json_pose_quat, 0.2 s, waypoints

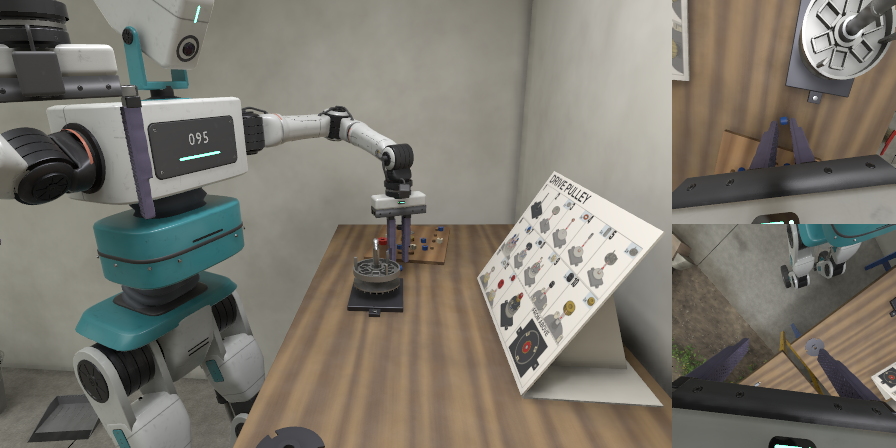R 320 -339 1160, 0 1 -100, 44 90 1, 128. L 392 389 858, 1 0 -100, -77 -64 -1, 22. Camera 765 -570 1273, -48 83 -30, 87 49 -5
{"right": {"position": [0.320, -0.339, 1.160], "rotation": [0.004, -0.225, -0.974, -0.006], "gripper": 0.128}, "left": {"position": [0.392, 0.389, 0.858], "rotation": [0.002, -0.904, 0.427, -0.002], "gripper": 0.022}}

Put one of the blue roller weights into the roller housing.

{"right": {"position": [0.320, -0.338, 1.161], "rotation": [0.003, -0.222, -0.975, -0.001]}, "left": {"position": [0.391, 0.390, 0.858], "rotation": [0.001, -0.905, 0.426, -0.002]}}
